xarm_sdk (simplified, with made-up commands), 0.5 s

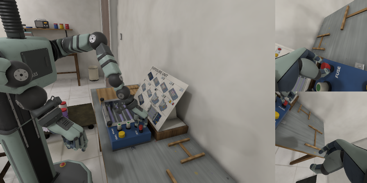R 439 -247 1012, 0 0 -100, 100 0 0, 23, tips 13 15 105, 13 64 106, 6 37 63, -8 34 55. L 611 43 904, 0 1 -100, -100 0 0, 7, tips 13 -26 105, 13 -54 105, 5 -38 52, -9 -36 47. Base. Camera 685 -552 1376, -15 90 -42, 98 18 4
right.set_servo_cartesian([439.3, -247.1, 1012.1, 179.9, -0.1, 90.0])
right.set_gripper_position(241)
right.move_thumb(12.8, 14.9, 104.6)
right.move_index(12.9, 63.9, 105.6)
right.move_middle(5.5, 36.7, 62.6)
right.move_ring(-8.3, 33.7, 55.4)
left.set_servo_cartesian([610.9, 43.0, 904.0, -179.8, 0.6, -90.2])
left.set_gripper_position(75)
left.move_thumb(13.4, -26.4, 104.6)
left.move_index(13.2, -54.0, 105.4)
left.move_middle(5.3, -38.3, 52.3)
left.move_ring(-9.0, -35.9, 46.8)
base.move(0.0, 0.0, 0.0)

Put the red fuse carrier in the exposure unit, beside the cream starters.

right.set_servo_cartesian([439.3, -246.6, 1012.1, 179.9, 0.0, 90.0])
right.set_gripper_position(244)
right.move_thumb(12.7, 14.9, 104.5)
right.move_index(12.9, 64.0, 105.5)
right.move_middle(5.7, 37.1, 62.1)
right.move_ring(-8.3, 33.6, 54.8)
left.set_servo_cartesian([611.6, 45.6, 903.7, -179.8, 0.6, -90.2])
left.set_gripper_position(0)
left.move_thumb(15.2, -41.4, 99.6)
left.move_index(15.3, -39.0, 100.5)
left.move_middle(5.3, -38.0, 52.8)
left.move_ring(-8.5, -35.4, 47.1)
